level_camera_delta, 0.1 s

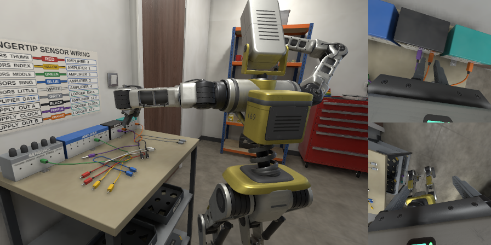R 419 36 988, 0 100 0, 98 0 19, 110. L -331 306 1037, -44 88 17, 35 0 94, 22. Base. Camera 388, 1 27 96, 100 -4 0

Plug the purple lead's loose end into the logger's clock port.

R500500500 L504477468499486498500 B500500500
